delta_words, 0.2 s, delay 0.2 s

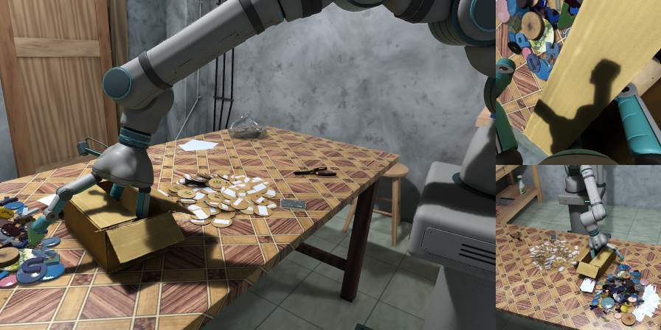R -257 376 630, -26 93 -25, 68 36 64, 102, tips 0 -122 167, 29 8 177, -29 6 177. Camera 412, 2 33 95, 100 -7 0

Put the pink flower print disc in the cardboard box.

R right 0 open 17t500491496i508505498m492505498
